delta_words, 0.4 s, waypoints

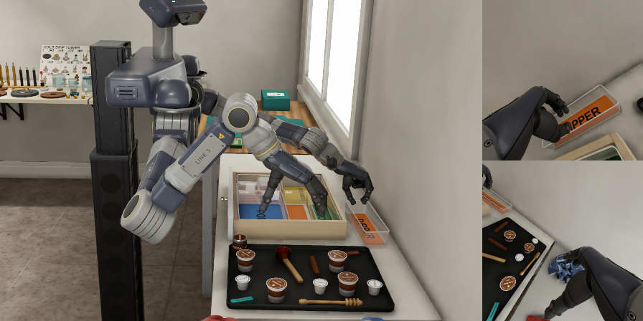R 117 463 1039, 0 100 0, 100 0 2, 96, tips 15 -12 123, 21 106 124, 4 106 125, -13 107 122, -28 104 102. L 376 650 1524, 18 98 1, -98 18 -7, 16, tips 15 -31 124, 23 -62 126, 6 -63 125, -10 -40 66, -22 -39 60. Base. Camera 1531, 1 33 94, 100 -2 0

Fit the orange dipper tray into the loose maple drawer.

R up 1 away 1 tipaway 0 L left 3 down 53 away 1 tipaway 0 close 1t500499500i500501500m500501500r500500500l501500500 B500500500
